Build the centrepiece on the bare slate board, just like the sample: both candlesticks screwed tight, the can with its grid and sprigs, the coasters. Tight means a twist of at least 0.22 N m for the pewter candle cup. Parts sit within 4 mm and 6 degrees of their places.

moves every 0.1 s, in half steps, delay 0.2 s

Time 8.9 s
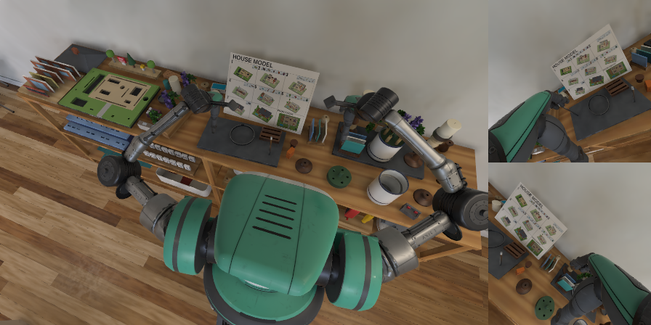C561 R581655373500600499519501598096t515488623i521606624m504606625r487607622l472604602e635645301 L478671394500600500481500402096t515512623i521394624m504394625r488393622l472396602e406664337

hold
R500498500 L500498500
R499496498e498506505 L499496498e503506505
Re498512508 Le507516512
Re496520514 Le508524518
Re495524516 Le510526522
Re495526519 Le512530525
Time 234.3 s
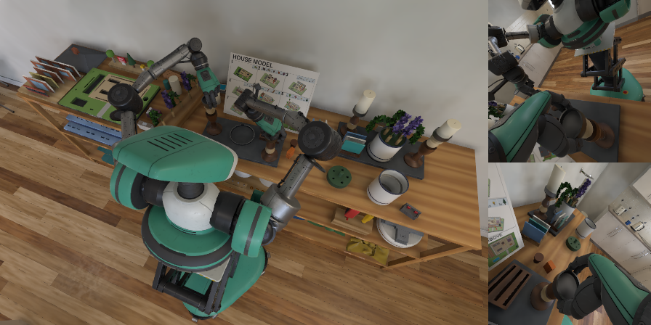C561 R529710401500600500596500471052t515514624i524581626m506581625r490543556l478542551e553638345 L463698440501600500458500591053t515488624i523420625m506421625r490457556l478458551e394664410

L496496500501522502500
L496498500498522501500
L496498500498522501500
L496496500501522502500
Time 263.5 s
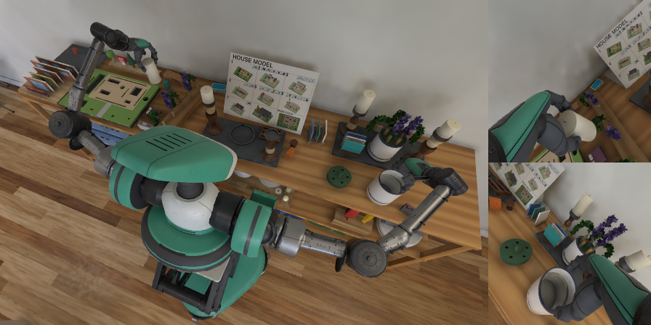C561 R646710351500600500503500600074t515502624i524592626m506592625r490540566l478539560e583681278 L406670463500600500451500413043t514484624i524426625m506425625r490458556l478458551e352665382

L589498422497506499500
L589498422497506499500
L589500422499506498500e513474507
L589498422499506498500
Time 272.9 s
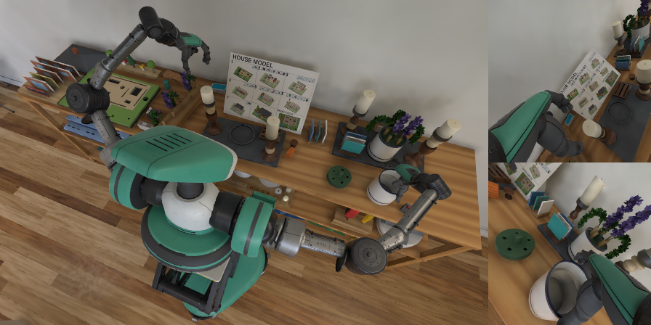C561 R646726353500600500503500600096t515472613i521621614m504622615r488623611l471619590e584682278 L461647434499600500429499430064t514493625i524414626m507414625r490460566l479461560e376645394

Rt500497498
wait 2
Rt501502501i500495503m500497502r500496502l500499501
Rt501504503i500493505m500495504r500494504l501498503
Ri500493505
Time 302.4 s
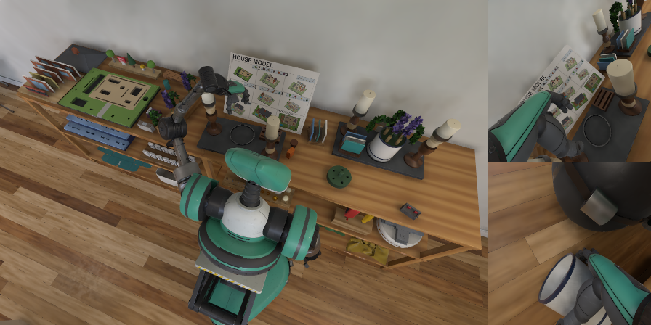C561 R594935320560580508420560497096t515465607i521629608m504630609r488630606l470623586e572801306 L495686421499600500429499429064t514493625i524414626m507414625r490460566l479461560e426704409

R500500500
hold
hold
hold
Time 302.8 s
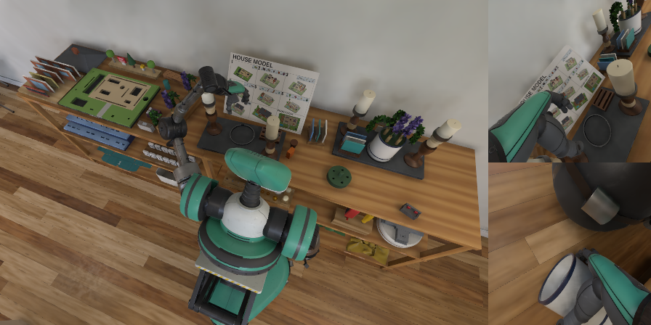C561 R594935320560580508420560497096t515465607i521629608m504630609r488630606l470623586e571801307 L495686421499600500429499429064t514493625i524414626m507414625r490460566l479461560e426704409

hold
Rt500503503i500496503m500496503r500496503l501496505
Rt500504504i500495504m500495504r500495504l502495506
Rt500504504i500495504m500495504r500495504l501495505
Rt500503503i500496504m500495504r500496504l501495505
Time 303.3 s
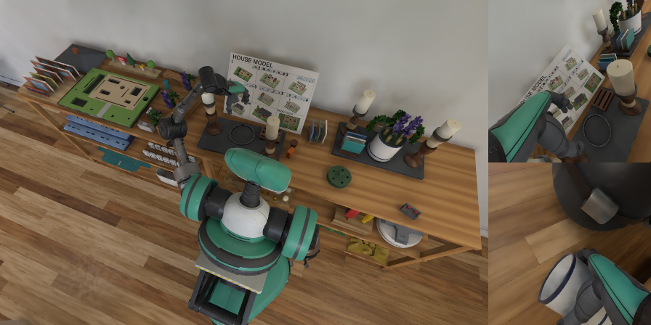C561 R594935320560580508420560497096t515466609i521627610m504628610r488628607l471621589e572801307 L495686421499600500429499429064t514493625i524414626m507414625r490460566l479461560e426704409

Rt500503503i500496504m500495504r500496504l500496504
Rt500503502i500495504m500495504r500495504l500496504
Rt500503502i500494505m500495504r500494504l500495504
Rt500503501i500493504m500495503r500494504l500495504
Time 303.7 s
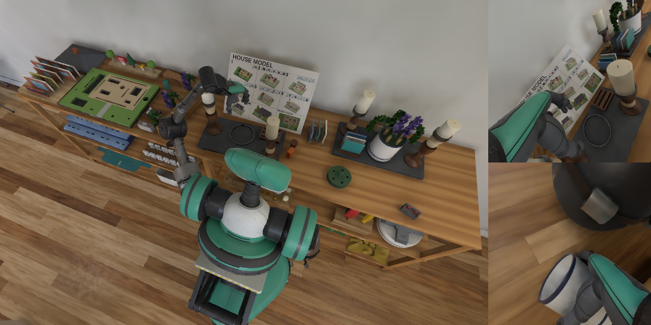C561 R594935320560580508420560497096t515471613i521621615m504621616r488622612l472615595e572801307 L495686421499600500429499429064t514493625i524414626m507414625r490460566l479461560e426704409

Rt500504502i500493504m500495503r500494504l500496503
Rt500504502i500498500m500495503r500495503l500496503
Rt500504503m500496503r500494503l500494504
Rt500504503i500501500m500496503r500495503l500494504
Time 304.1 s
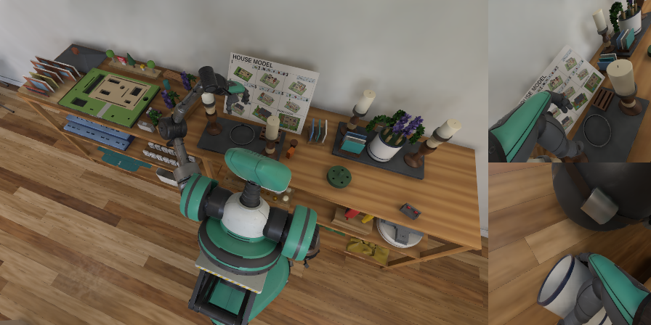C561 R594935320560580508420560497096t515475616i521614619m504615620r488615617l472609599e572801307 L495686421499600500429499429064t514493625i524414626m507414625r490460566l479461560e426704409

Rt500504503i500502500m500495503r500498501l500498501
Rt500504502i500501499m500495503r499501499
Rt500506503i500501499m500494502
Rt500506503m500500499
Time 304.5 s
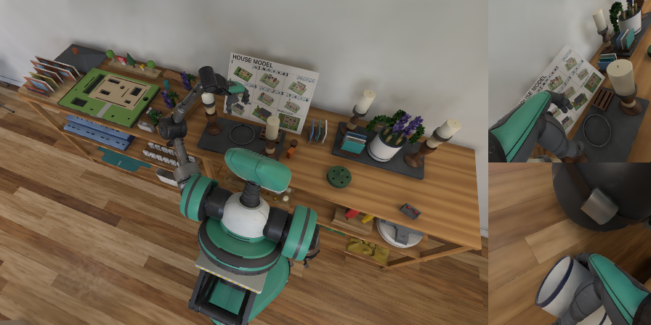C561 R594935320560580508420560497096t515480619i521616619m504610624r488610620l472604602e572801307 L495686421499600500429499429064t514493625i524414626m507414625r490460566l479461560e426704409

Rr500501500
Rt500504502
Ri500498501
Rt500516503i500492503m500496501r500498501
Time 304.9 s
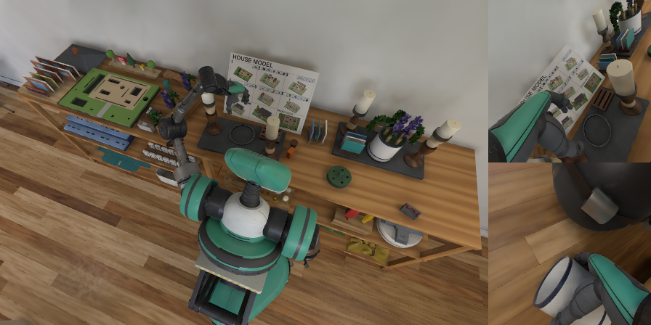C561 R594935320560580508420560497096t515485622i521617618m504610623r487613618l472602603e572801307 L495686421499600500429499429064t514493625i524414626m507414625r490460566l479461560e426704409

Rt500510503i500495502m500497501
Rt500507502
Rt500506502m500497501l500501499
Rt500508502i500499500r500499500
Rt500510503i500499501
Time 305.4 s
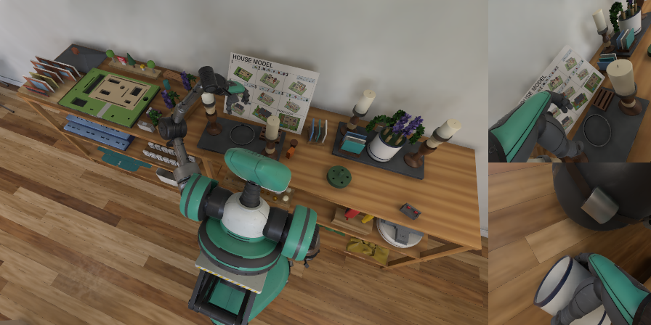C561 R594935320560580508420560497096t515487623i521611620m504609624r487611619l473602603e572801307 L495686421499600500429499429064t514493625i524414626m507414625r490460566l479461560e426704409

Rt500512503i500498501m500496501l499502499
R499498498t500513503
R499496498i500498501
R498492497t499513503i500497501m500494501
R497490495t499513503i500495502
R499486494t499513503i500493502m500491502r500498501
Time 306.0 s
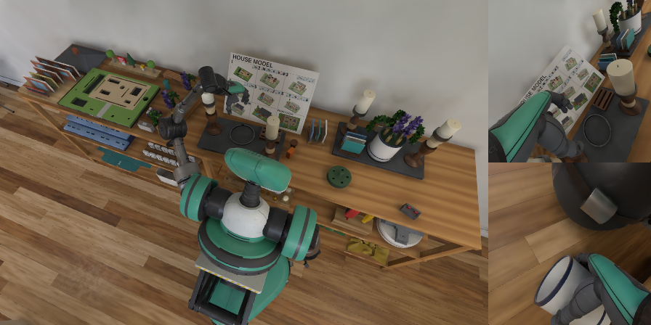C561 R594935320560579508420560497096t515490623i521611621m504610624r487610619l472604603e573801305 L495686421499600500429499429064t514493625i524414626m507414625r490460566l479461560e426704409

R499482494t499514503
R497480495t500515503i500492503m500490502
R497478495t500516503i500491503r500497501
R499478494t500518503i500490503m500489501l500499500
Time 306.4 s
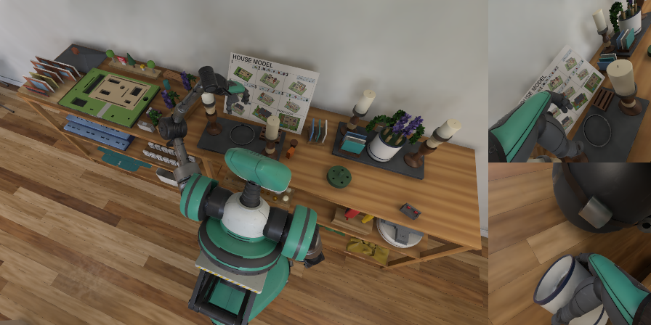C561 R594932319560580508420560497096t515491624i521611620m504611624r487610620l472604602e576799297 L495686421499600500429499429064t514493625i524414626m507414625r490460566l479461560e426704409

R499480494
R498484497t500519503i500488504m500488502
R499490498t500521503l500503498
hold
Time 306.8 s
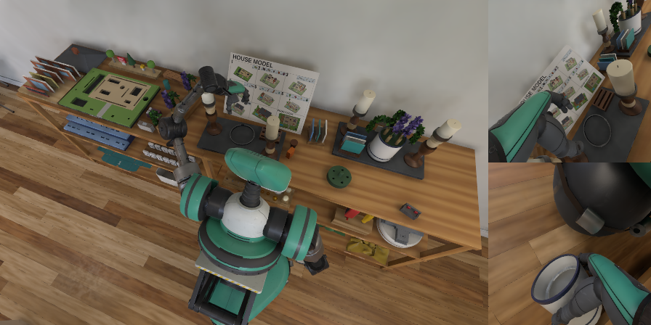C561 R593928318560580507420560497096t515492624i521611620m505610624r487608620l472601604e579797290 L495686421499600500429499429064t514493625i524414626m507414625r490460566l479461560e426704409

Rt500523503i500486504m500487502r500498501l499504498
hold
Rt500525503i499484504
Rt500526503m499486502r500497501
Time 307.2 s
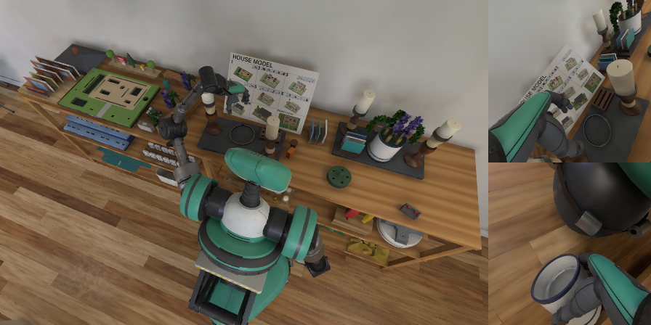C561 R593927318560580507420560497096t515493624i521611621m505610624r487608620l473601604e579797288 L495686421499600500429499429064t514493625i524414626m507414625r490460566l479461560e426704409

Rt500528502i499483504l500499500
hold
Rt500530502i500482504m500485501r501497501l500501500
Rt500532502l500503498
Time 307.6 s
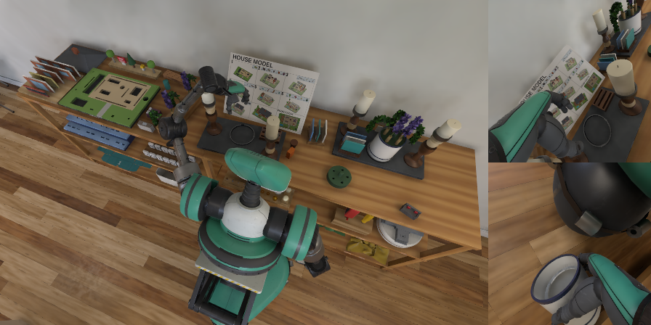C561 R593927318560580508420560497096t515492624i520610621m504610624r487607621l472603603e579797288 L495686421499600500429499429064t514493625i524414626m507414625r490460566l479461560e426704409

Rt500533502i500481504
Rt500535502r500496501
hold
R500500500t500537502i500479505m500484502
hold
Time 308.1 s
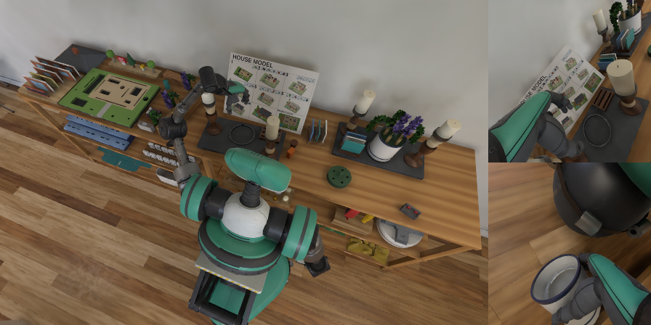C561 R593927318560580508420560497096t515492624i521610621m504610624r487607621l472605601e579797288 L495686421499600500429499429064t514493625i524414626m507414625r490460566l479461560e426704409

hold
R500494500
R501490497501500502500
R503484494
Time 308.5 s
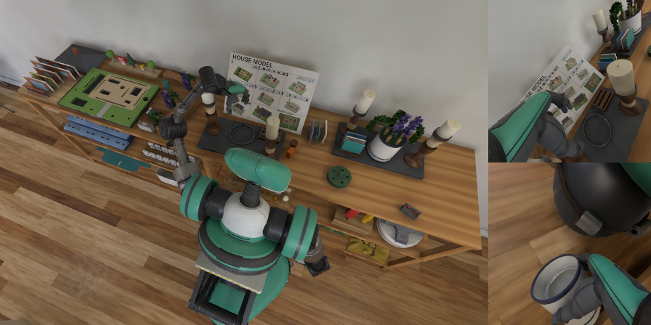C561 R593928318560580508420560497096t515493624i521610621m505610624r487607621l472606601e579797289 L495686421499600500429499429064t514493625i524414626m507414625r490460566l479461560e426704409

R504478491500500504500
R505472488500500504500
R507466487501500506500
R509460483499502507500
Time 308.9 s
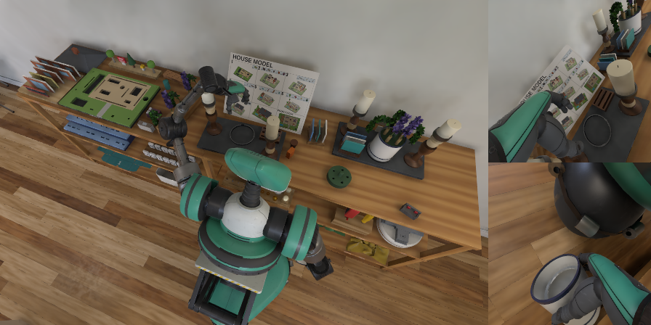C561 R594924316558581507419558497096t515493624i521610621m505610624r487607621l472606601e582795285 L495686421499600500429499429064t514493625i524414626m507414625r490460566l479461560e426704409

R513456483499504507500
R515452482499504510500
R519448480496506514500i500477505r501497501
R522444478495510516500
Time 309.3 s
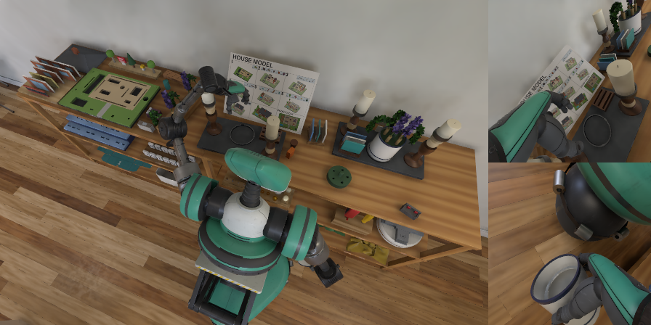C561 R595916313553584506416554498096t515493624i521610621m505610624r487607621l472606601e588789278 L495686421499600500429499429064t514493625i524414626m507414625r490460566l479461560e426704409

R525442479496512518500
R527440478495512519500
R527438478495512519500
R526436476496514518500
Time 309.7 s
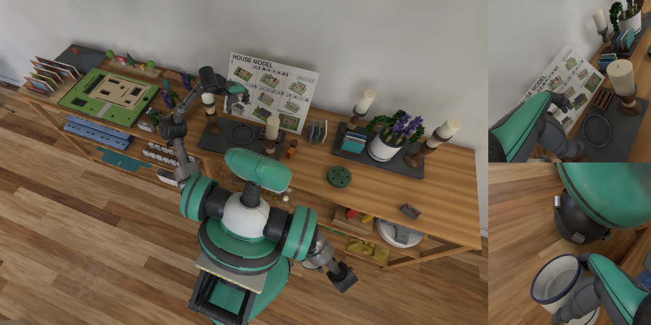C561 R599905309543590500410543503096t515492624i521610621m505610624r488607621l472606601e599779273 L495686421499600500429499429064t514493625i524414626m507414625r490460566l479461560e426704409

R527436478496518518500
R528436480498520517500
R526434481500520516500
R526434481501520518500
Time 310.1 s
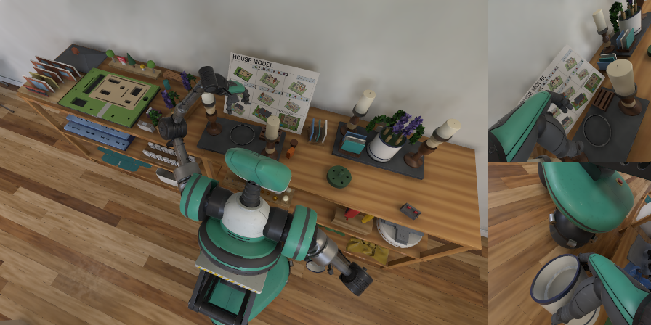C561 R604892304530595493405530512096t515492624i521610621m505609624r488607621l472606601e608767270 L495686421499600500429499429064t514493625i524414626m507414625r490460566l479461560e426704409

R526434481501522518500
R526438481503522517500
R523440480503520514500
R519448485502516512500
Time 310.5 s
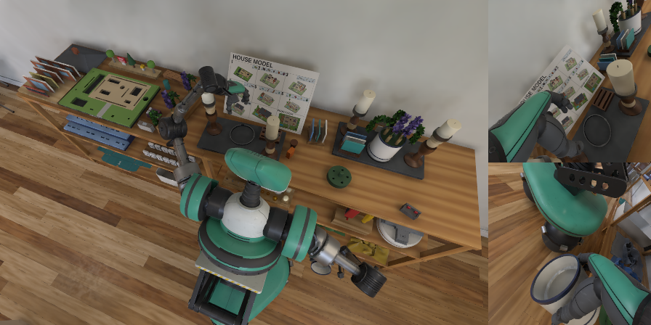C561 R609878300516598490405519526096t515492624i521610621m505609624r488607621l472606601e614753269 L495686421499600500429499429064t514493625i524414626m507414625r490460566l479461560e426704409

R515458489501514511500
R509472492502510508500
R508482493502506503500
hold
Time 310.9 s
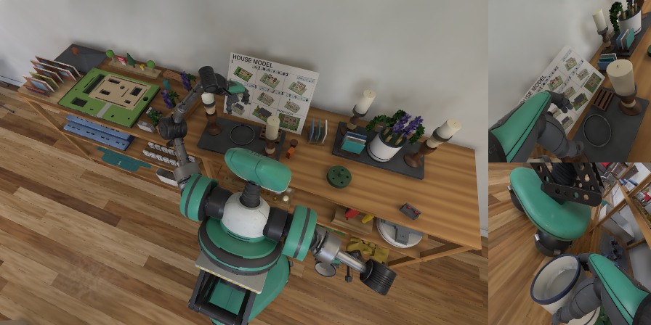C561 R613869297507599490408510537096t515492624i521610621m505609624r488607621l472606601e618742270 L495686421499600500429499429064t514493625i524414626m507414625r490460566l479461560e426704409

R502496499
R500498500500500500500
hold
Rt500536502i500476505m499484501r500497501e496506493
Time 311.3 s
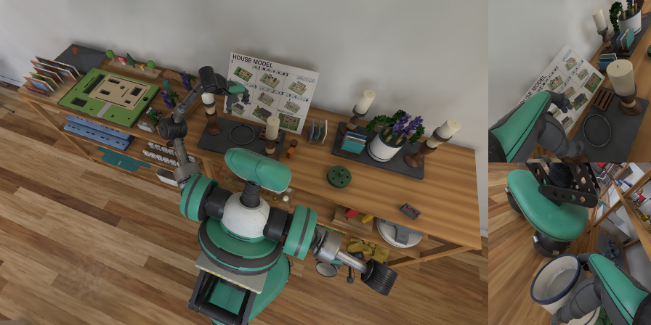C561 R613867297505599491408509539096t515492624i521610621m505609624r488607621l472606601e618740270 L495686421499600500429499429064t514493625i524414626m507414625r490460566l479461560e426704409

R501490502e482506471 L498490497502500499500e495490496
R500478504502500499500e466506452 L496474493e495476491
R501460506e457500444 L495456491e495462487
R500452500502500499500e456492447 L496448493502500499500e502456487
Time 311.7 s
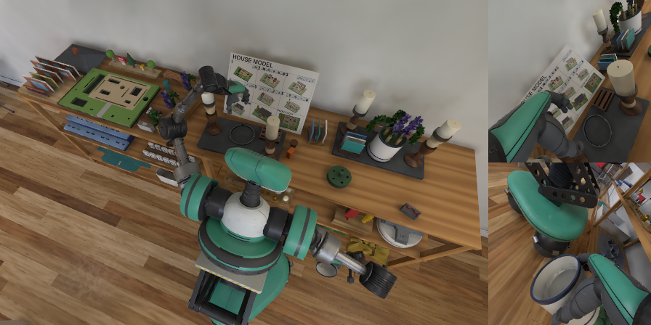C561 R614866297505599491408508539096t515492624i521609621m504609624r488606622l472606601e617741268 L495685421499600501429500429064t514493625i524414626m507414625r490460566l479461560e426704408

R501442502e460482454 L498444497e510454490
R501444502e467478466 L499446498e510454490
R501450502502500499500e473478476 L499452498e502454487
R499454498e476478482 L500456500e498456485
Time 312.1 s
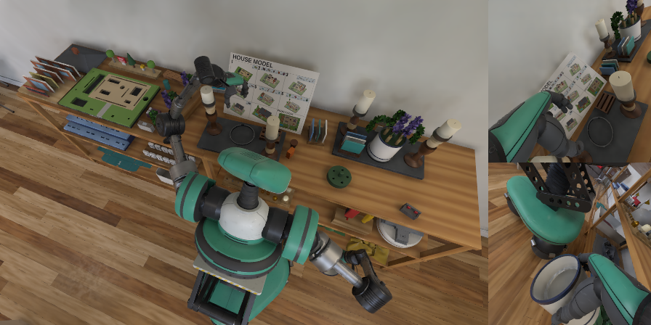C561 R614856298506600492408508539096t515492624i521609621m504609624r488606622l472606601e608740257 L494673419500600501429501429064t514493625i524414626m507414625r490460566l479461560e427694406

R499450498e477474483 L500454500e499454487
R498452501e478474485 L498454501e498454485
R500452500e480474488 L499454503e499456487
R500452500e482472489 L499456503e501456486
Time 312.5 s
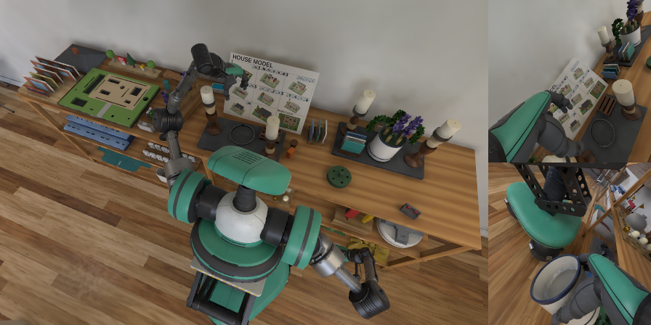C561 R614846298506600492408508539096t515492624i521609621m504609624r488606622l472606601e603734253 L494663419500600501429501429064t514493625i524414626m507414625r490460566l479461560e427684403

R499454498e483472491 L501458502e502458487
R498456497498500501500e482474492 L501460502e502460487
R499456498e483474494 L502460503e503462489
R499458498e483476494 L500464504e506464490
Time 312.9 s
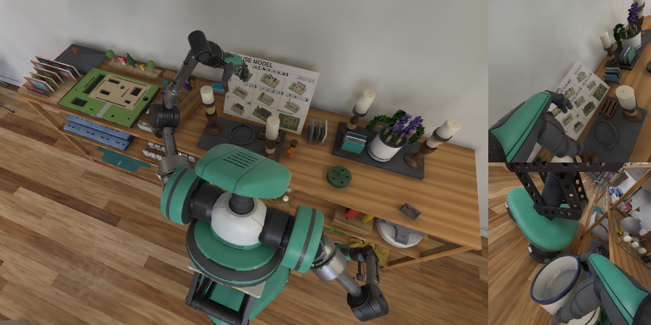C561 R614837297506600492408508539096t515492624i521609621m504609624r488606622l472606601e599729250 L494654419499600501429500429064t514493625i524414626m507414625r490460566l479461560e427675400

R498464497499500498500e482480496 L500470504498500501500e504470491
R498476497t499536502i500475505m500485501r500498500e480486502 L500482504e502478492
R498488497e484498504 L500494504e502492499
R499496498500500500500
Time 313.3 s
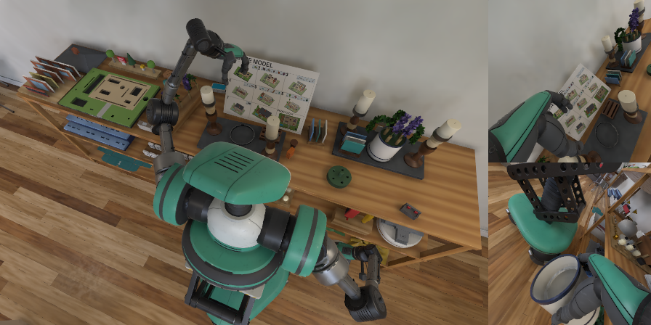C561 R614829297506599491408509539096t515492624i521609621m504609624r488606622l472606601e595724249 L494647420499600500429500429064t514493625i524414626m507414625r490460566l479461560e428668398

Rr500501500
R502494503500500500500 L500496500
hold
Rr500495501 L496496497
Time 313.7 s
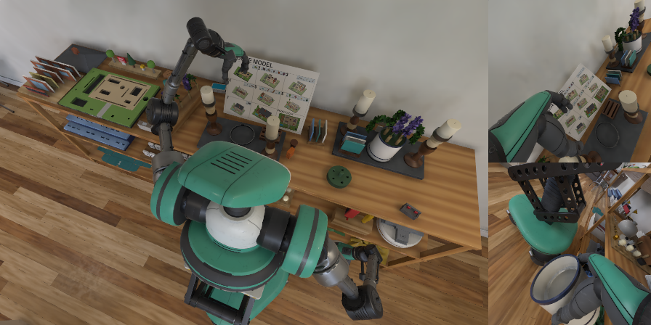C561 R613829296505599490408509539096t515492624i521609621m504609624r487607621l472606601e593724250 L495648421499600500429500429064t514493625i524414626m507414625r490460566l479461560e428667397

R502492499500504500500 L485498502500502500500e484496495
R503488501500508500500r500494502 L470502508e465496490
R506480499501514502500r500498501 L445506517500504500500e435496479
R508472498500522504500 L420510525500508500500e411492465
